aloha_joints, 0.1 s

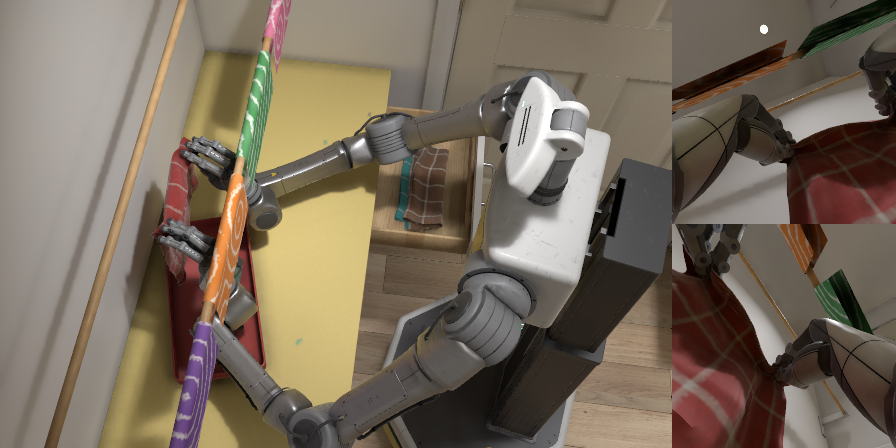R joints 46 10 -45 56 -124 -76 129, 731 21 1076, 89 -8 45, -44 14 89, 0, tips 18 46 135, 27 55 136, 6 53 137, -11 52 131. L joints 32 37 -39 77 -124 -71 152, 693 196 1078, 88 -9 46, 46 5 -89, 0, tips 17 -45 135, 27 -54 136, 9 -54 137, -12 -51 131. Torso joints 701. Base. Camera 156 771 2441, 16 -45 -88, -94 -33 0
[0.557, 0.648, -0.681, 1.350, -2.166, -1.237, 2.646, 0.00, 0.017, -0.045, 0.135, 0.027, -0.054, 0.136, 0.009, -0.054, 0.137, -0.012, -0.051, 0.131, 0.794, 0.169, -0.783, 0.973, -2.172, -1.325, 2.259, 0.00, 0.018, 0.046, 0.135, 0.027, 0.055, 0.136, 0.006, 0.053, 0.137, -0.011, 0.052, 0.131, 0.701, 0.000, 0.000, 0.000]

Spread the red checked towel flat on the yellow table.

[0.557, 0.647, -0.681, 1.351, -2.166, -1.237, 2.645, 0.00, 0.021, -0.075, 0.120, 0.020, -0.036, 0.128, 0.006, -0.043, 0.131, -0.012, -0.051, 0.131, 0.794, 0.169, -0.783, 0.973, -2.172, -1.325, 2.259, 0.00, 0.021, 0.074, 0.122, 0.020, 0.037, 0.128, 0.005, 0.042, 0.131, -0.011, 0.052, 0.131, 0.701, 0.000, 0.000, 0.000]
